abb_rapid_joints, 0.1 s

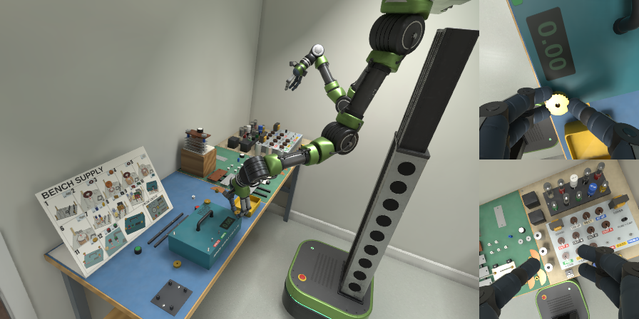R joints 17 12 128 48 -110 110, 534 -265 1243, 37 -4 -93, -26 -96 -6, 42, tips 0 -30 145, 12 29 147, -12 29 146. L joints 50 12 69 39 -71 99, 438 538 898, -1 0 -100, 93 -37 -1, 16, tips 0 18 145, 12 -16 146, -12 -16 146. Torso joints 828. Base. Camera 110 1299 1556, 36 -81 -46, -89 -45 9
T_ROB_R: MoveAbsJ [16.7,11.9,127.6,47.6,-109.8,109.9], vmax, fine, tool0;
T_ROB_R: g_MoveTo 41.7;
T_ROB_R: Set_thumb [0.0,-29.9,145.3];
T_ROB_R: Set_index [11.5,29.0,146.9];
T_ROB_R: Set_middle [-11.5,28.8,146.4];
T_ROB_L: MoveAbsJ [49.5,12.4,69.1,39.3,-71.4,99.3], vmax, fine, tool0;
T_ROB_L: g_MoveTo 16.1;
T_ROB_L: Set_thumb [0.0,17.6,144.7];
T_ROB_L: Set_index [11.5,-15.6,146.0];
T_ROB_L: Set_middle [-11.5,-15.7,145.7];
Set_torso [827.7];
Set_base [0.0,0.0,0.0];

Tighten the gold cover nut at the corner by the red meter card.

T_ROB_R: g_MoveTo 41.6;
T_ROB_R: Set_thumb [0.0,-30.1,145.3];
T_ROB_R: Set_index [11.5,28.7,146.9];
T_ROB_R: Set_middle [-11.5,28.6,146.2];
T_ROB_L: MoveAbsJ [49.8,21.0,56.7,37.7,-92.7,68.0], vmax, fine, tool0;
T_ROB_L: g_MoveTo 1.6;
T_ROB_L: Set_thumb [0.0,8.8,141.8];
T_ROB_L: Set_index [11.5,-10.3,144.2];
T_ROB_L: Set_middle [-11.5,-8.7,143.7];
Set_base [-0.3,0.0,0.0];
